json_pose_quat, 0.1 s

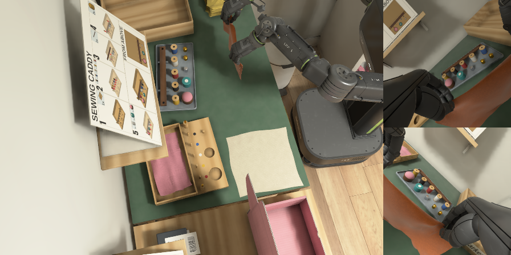R 633 -201 199, 3 1 -100, 99 10 3, 0, tips 13 37 102, 17 49 105, 3 49 105, -10 45 102, -24 47 91. L 625 -38 198, 4 0 -100, -99 -10 -4, 0, tips 13 -37 102, 17 -49 104, 3 -50 105, -11 -46 102, -24 -48 92. Base. Camera 828 721 1458, 0 -36 -93, -99 10 -4
{"right": {"position": [0.633, -0.201, 0.199], "rotation": [0.009, 0.669, 0.743, 0.011], "gripper": 0.000, "thumb": [0.013, 0.037, 0.102], "index": [0.017, 0.049, 0.105], "middle": [0.003, 0.049, 0.105], "ring": [-0.010, 0.045, 0.102], "little": [-0.024, 0.047, 0.091]}, "left": {"position": [0.625, -0.038, 0.198], "rotation": [0.013, -0.741, 0.671, -0.015], "gripper": 0.000, "thumb": [0.013, -0.037, 0.102], "index": [0.017, -0.049, 0.104], "middle": [0.003, -0.050, 0.105], "ring": [-0.011, -0.046, 0.102], "little": [-0.024, -0.048, 0.092]}, "base": [0.000, 0.000, 0.000]}

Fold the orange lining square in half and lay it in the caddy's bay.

{"right": {"position": [0.629, -0.161, 0.208], "rotation": [0.008, 0.666, 0.745, 0.012], "thumb": [0.014, 0.042, 0.100], "index": [0.017, 0.045, 0.104], "middle": [0.003, 0.047, 0.104]}, "left": {"position": [0.624, 0.003, 0.207], "rotation": [0.015, -0.745, 0.667, -0.012], "thumb": [0.013, -0.042, 0.100], "index": [0.018, -0.046, 0.104], "middle": [0.003, -0.049, 0.104], "ring": [-0.010, -0.047, 0.102], "little": [-0.023, -0.048, 0.092]}}
